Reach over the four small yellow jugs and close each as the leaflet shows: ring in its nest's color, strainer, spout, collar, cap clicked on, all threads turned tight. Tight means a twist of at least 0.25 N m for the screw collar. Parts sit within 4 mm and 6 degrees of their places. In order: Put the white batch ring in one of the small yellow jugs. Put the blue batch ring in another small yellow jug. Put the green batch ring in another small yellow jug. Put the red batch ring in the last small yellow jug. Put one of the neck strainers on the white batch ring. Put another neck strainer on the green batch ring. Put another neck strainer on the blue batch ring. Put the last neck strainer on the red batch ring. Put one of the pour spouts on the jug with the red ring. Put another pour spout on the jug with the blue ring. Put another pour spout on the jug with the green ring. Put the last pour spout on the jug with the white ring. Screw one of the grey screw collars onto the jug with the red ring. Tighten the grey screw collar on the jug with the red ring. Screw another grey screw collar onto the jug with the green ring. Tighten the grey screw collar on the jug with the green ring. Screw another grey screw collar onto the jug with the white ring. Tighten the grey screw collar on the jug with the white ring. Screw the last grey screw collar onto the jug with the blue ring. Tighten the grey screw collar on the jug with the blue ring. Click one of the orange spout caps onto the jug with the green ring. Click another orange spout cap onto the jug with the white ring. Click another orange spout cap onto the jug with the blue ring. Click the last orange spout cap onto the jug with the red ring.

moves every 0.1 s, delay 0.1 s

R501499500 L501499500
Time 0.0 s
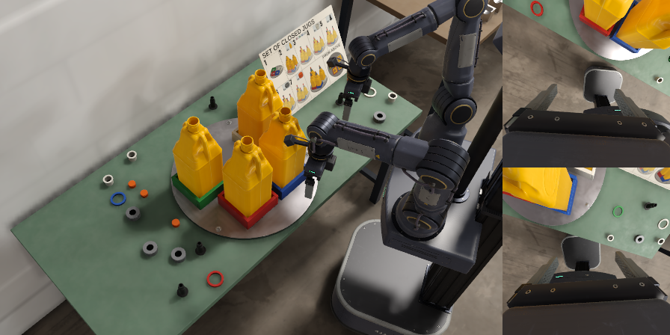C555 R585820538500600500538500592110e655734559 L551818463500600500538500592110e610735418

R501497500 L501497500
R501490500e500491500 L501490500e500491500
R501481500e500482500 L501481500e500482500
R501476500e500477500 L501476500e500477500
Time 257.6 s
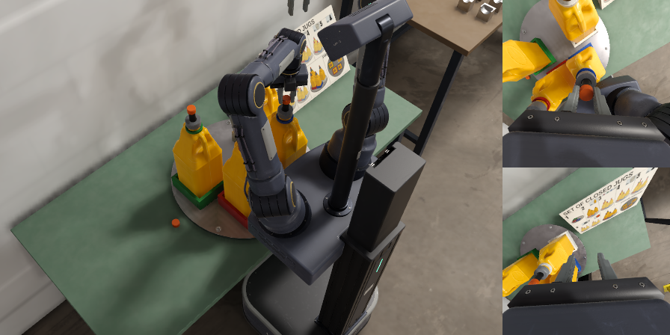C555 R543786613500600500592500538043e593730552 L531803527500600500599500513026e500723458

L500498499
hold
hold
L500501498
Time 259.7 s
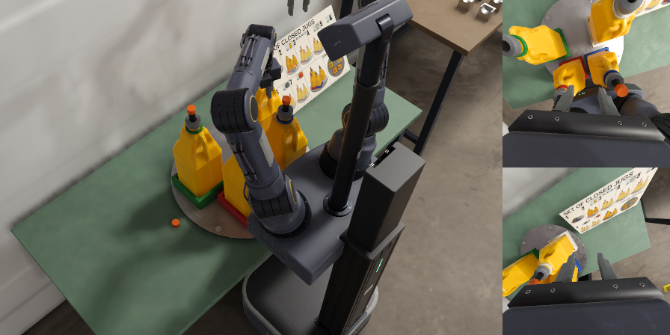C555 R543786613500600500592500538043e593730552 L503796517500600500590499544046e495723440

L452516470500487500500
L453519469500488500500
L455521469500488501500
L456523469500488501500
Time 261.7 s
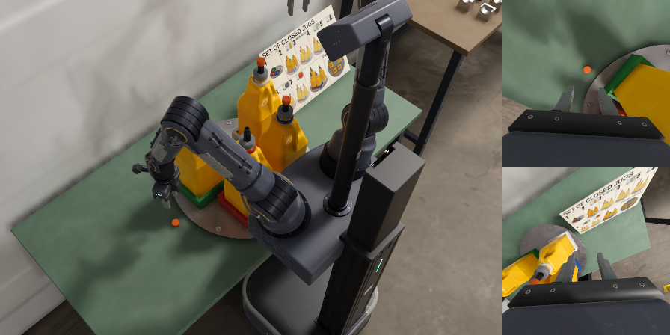C555 R543786613500600500592500538043e593730552 L438873477500600500524500597046e461745458

L500538502500488500500
L501525501501492501500
L500513501501495501500
L500504499
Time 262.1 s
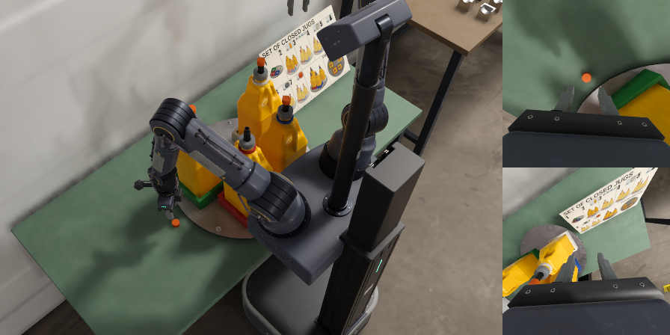C555 R543786613500600500592500538043e593730552 L437887478500600500510500600046e455754464

hold
L501500500
hold
L501502500
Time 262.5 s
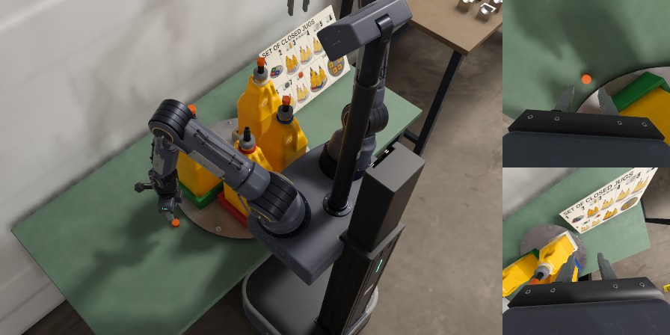C555 R543786613500600500592500538043e593730552 L437888478500600500508500600046e455754464

L501513499
L502528499
L502540500
L501542500
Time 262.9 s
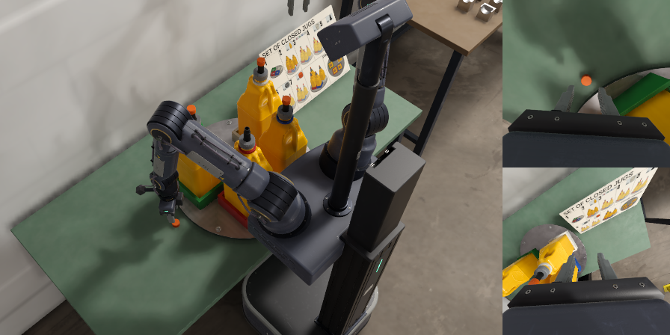C555 R543786613500600500592500538043e593730552 L438896478500600500508500600046e450763468

L501534500
L501520500
L501508499
hold
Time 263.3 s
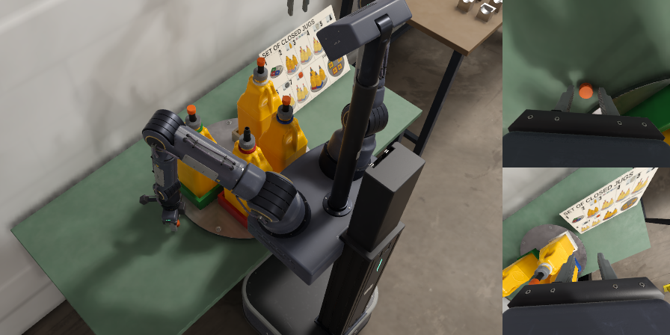C555 R543786613500600500592500538043e593730552 L438908478500600500508500600046e447772471

L500500500
hold
L501500500500500500460
L501499499500500500460
L501499499500500500460
hold
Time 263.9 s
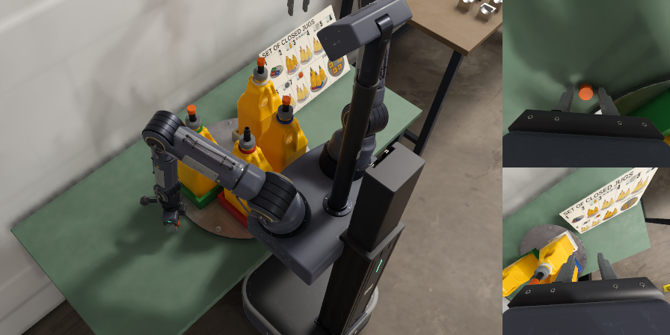C555 R543786613500600500592500538043e593730552 L438909478500600500508500600037e447772471

L500499500500500500470
hold
hold
hold
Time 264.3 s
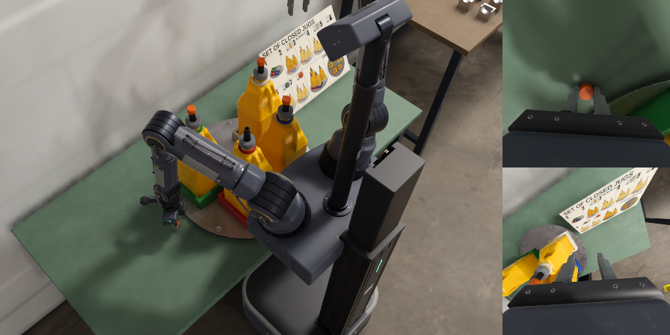C555 R543786613500600500592500538043e593730552 L438909478500600500508500600026e447772471

hold
hold
hold
L501500499
L501500500
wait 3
L501488499500501500500
L501475499500502500500
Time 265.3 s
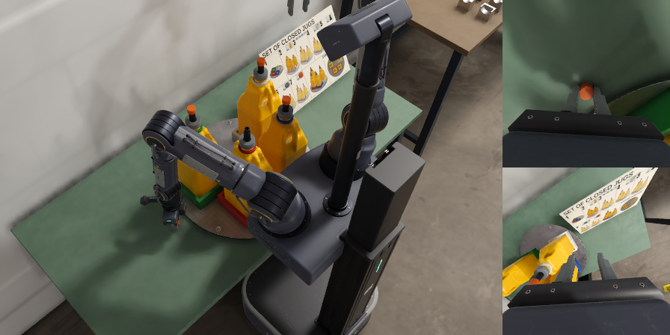C555 R543786613500600500592500538043e593730552 L438907478500600500509500600026e447771471

L501461498500502500500
L502453497500502500500
L504448496500502500500
L506446494500502500500e525455475
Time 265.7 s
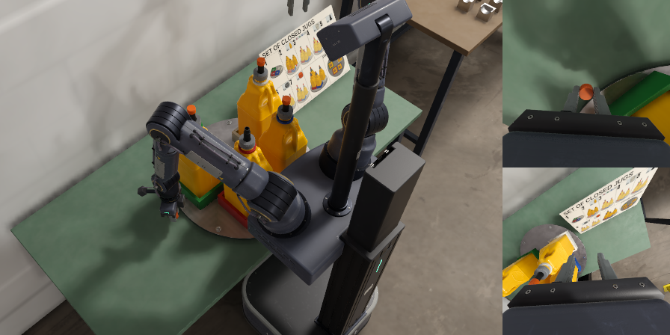C555 R543786613500600500592500538043e593730552 L439889477500600500512500599026e455754465

L509446493500502500500e528457472
L510446493500502500500
L512445494499502499500
L514446496499502499500
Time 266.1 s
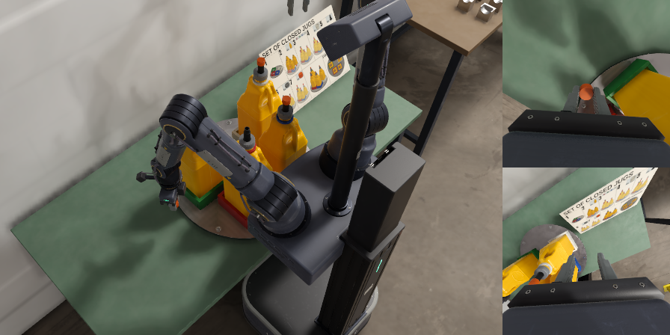C555 R543786613500600500592500538043e593730552 L443867475500600500515500599026e468737453

L516445498500503500500
L518446500500503500500
L519447502
L520447505500502499500
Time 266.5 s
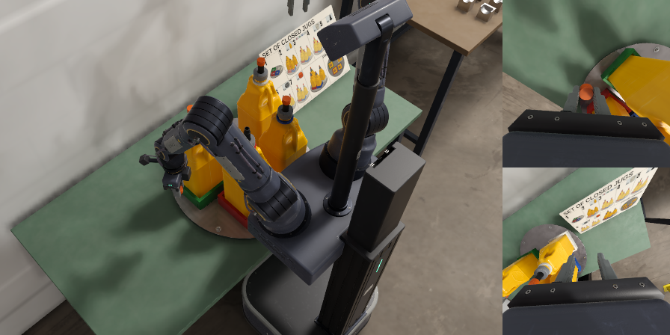C555 R543786613500600500592500538043e593730552 L450842475499600500518500598026e485726438

L521449507500502499500
L522449509500502500500
L524450511499502500500
L526451512499503500500
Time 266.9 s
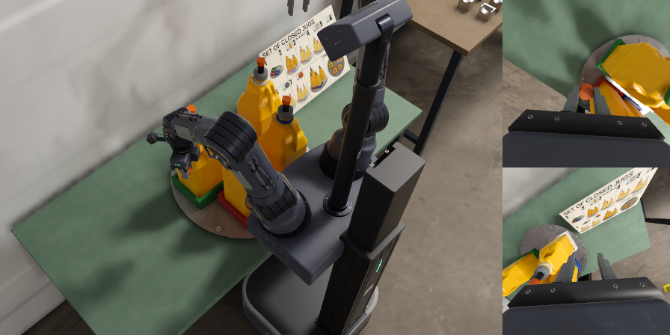C555 R543786613500600500592500538043e593730552 L458824479499600500521500598026e496724423

L528453514500503499500
L529455515500502499500
L531456517500502499500
L534459518500502499500
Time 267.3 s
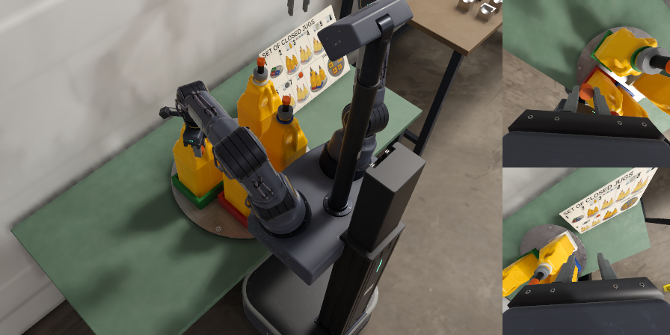C555 R543786613500600500592500538043e593730552 L470805485500600500525500597026e500725416

L537462519500502500500
L540465519500502500500
L544470518500502499500
L546476517500503499500
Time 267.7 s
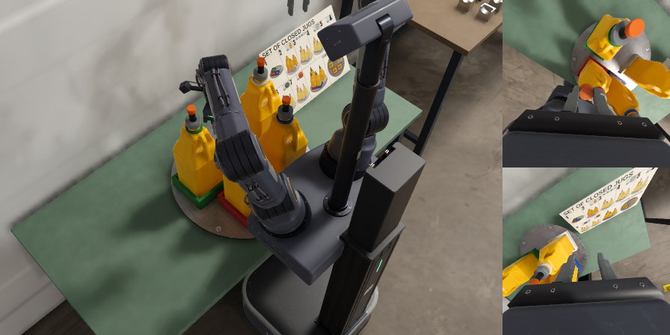C555 R543786613500600500592500538043e593730552 L486791493500600500527500596026e499725416

L543487514
L536496510500502500500
L523502505
L512504501
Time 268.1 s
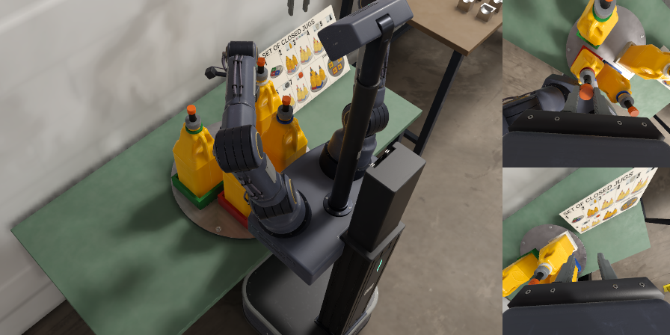C555 R543786613500600500592500538043e593730552 L500788498499600500530500595026e498724420

L505503499500501499500
hold
hold
hold
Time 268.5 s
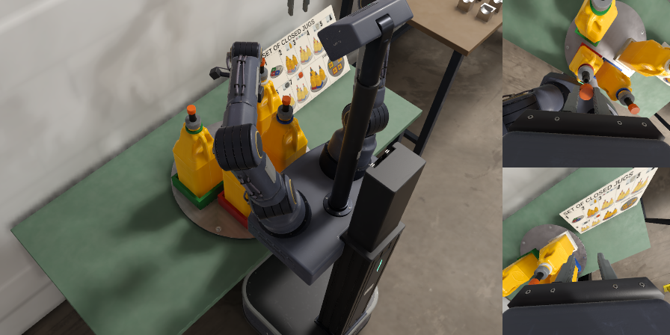C555 R543786613500600500592500538043e593730552 L502788498500600500531500595026e498724420

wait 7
L500513498
L500525498
L500526498
L501518499
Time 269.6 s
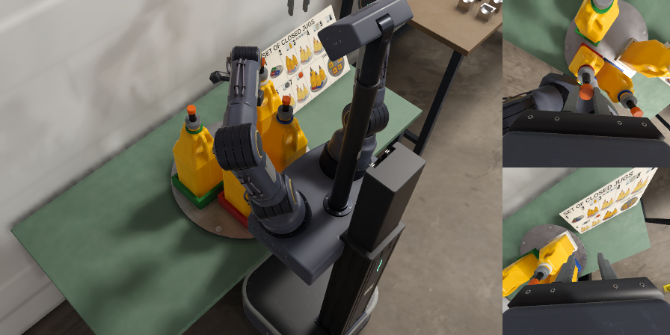C555 R543786613500600500592500538043e593730552 L501795498500600499531500595026e498724421

L501511499
L500506498
hold
hold
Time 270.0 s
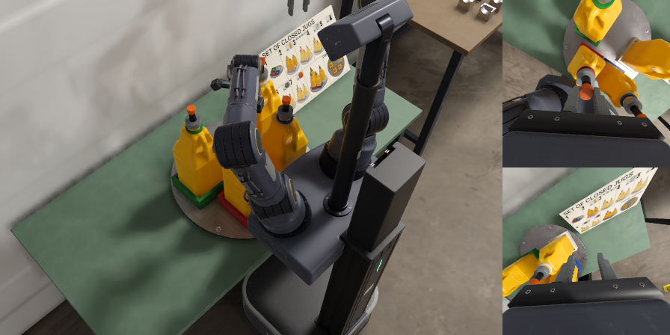C555 R543786613500600500592500538043e593730552 L502799498500600500531500595026e498724421

hold
L501501499
L501502499
L501504499
L500504499
